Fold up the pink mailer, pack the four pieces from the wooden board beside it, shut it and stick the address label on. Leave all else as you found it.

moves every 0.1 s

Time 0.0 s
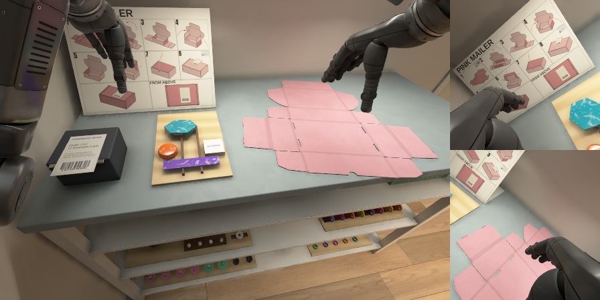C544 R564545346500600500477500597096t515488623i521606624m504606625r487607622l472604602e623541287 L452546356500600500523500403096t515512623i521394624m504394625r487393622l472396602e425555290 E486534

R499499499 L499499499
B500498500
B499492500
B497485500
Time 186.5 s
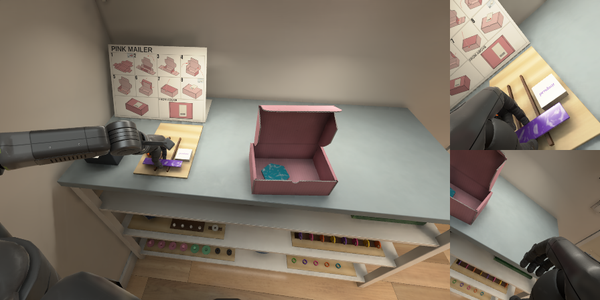C545 R613589286502600508521492597044t515517624i521577626m504576625r488577622l473579609e631550184 L447628369500600500489500401012t515474624i515436625m506456571r490460563l479461556e383556301 E523544

L501475500m500500497r500500497
L501477499m500500497r500500497l500500498
L500485500
Lt502480494i503519494m500500497r500499497l500500498
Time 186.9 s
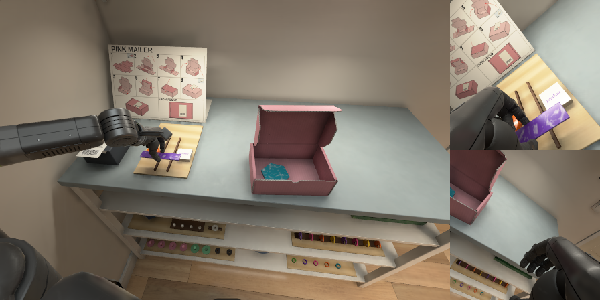C545 R613589286502600508521492597044t515517624i521577626m504576625r488577622l473579609e631550184 L447620369500600500489500401012t515473624i515436625m506456568r490460560l479460554e382555299 E523544

hold
Lm500500497l500499498
Lm500500497r499499498
L509492497
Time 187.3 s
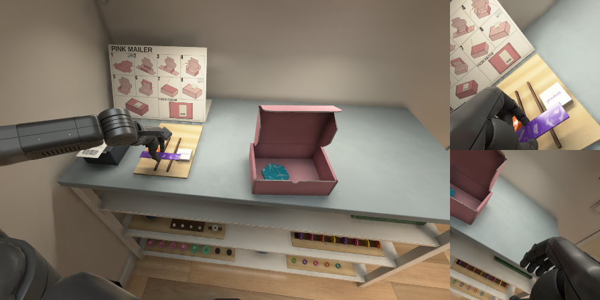C545 R613589286502600508521492597044t515517624i521577626m504576625r488577622l473579609e631550184 L447620369500600500489500401012t515473624i515436625m507456564r490459557l479460552e382555299 E523544

L523478491500499500500
L536468486m500499499r500498499l500499499
L542468483500499500500
L545476482500498500500e522495530
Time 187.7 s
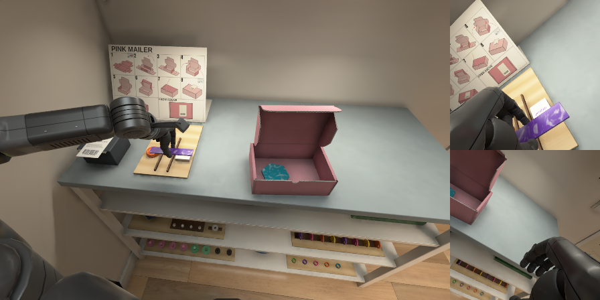C545 R613589286502600508521492597044t515517624i521577626m504576625r488577622l473579609e631550184 L461608363500600500491500400013t515473624i515436625m507455563r490457556l478458550e385554305 E523544

L547483482e528495534
L548489481500498501500
L549496480499498500500
L550499480499498500500
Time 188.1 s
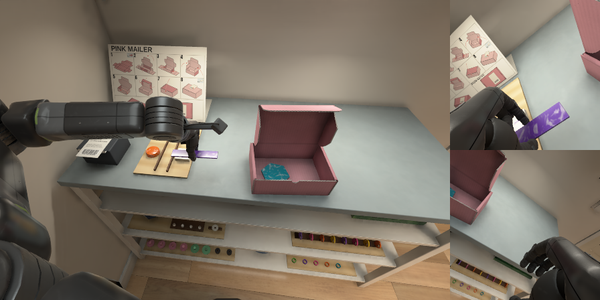C545 R613589286502600508521492597044t515517624i521577626m504576625r488577622l473579609e631550184 L481605355500600500494500400013t515473624i515436625m507455563r490457556l478458550e398553319 E523544

L550500480499498500500
L550499480500498500500e554501532
L551499480500498500500e557499529
L551500484e559500524
